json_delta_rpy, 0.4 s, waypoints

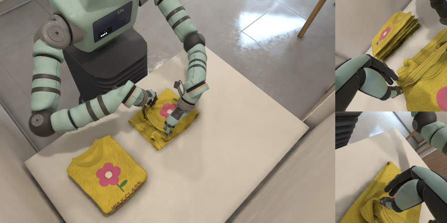R 435 -91 72, 0 -8 -100, -1 100 -8, 11, tips 13 28 104, 18 51 105, 4 52 105. L 571 -90 70, 2 -7 -100, -12 99 -7, 13, tips 13 -26 105, 18 -52 105, 4 -52 105. Base. Camera 861 -428 996, -33 36 -87, 69 73 4

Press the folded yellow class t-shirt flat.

{"right": {"position": {"x": 6.2, "y": 32.9, "z": -7.9}, "rotation": {"roll": -2.8, "pitch": -0.1, "yaw": -0.3}, "grip": 0.00, "thumb": {"thumb_x": 1.0, "thumb_y": 9.8, "thumb_z": -2.8}, "index": {"index_x": 0.0, "index_y": -6.1, "index_z": -2.1}, "middle": {"middle_x": 0.0, "middle_y": -2.4, "middle_z": -1.0}}, "left": {"position": {"x": -0.7, "y": 32.3, "z": -7.6}, "rotation": {"roll": -2.8, "pitch": -0.1, "yaw": -2.3}, "grip": 0.16, "thumb": {"thumb_x": -0.1, "thumb_y": 0.2, "thumb_z": 0.0}, "index": {"index_x": 0.0, "index_y": 0.1, "index_z": 0.0}, "middle": {"middle_x": 0.0, "middle_y": 0.1, "middle_z": 0.0}}}
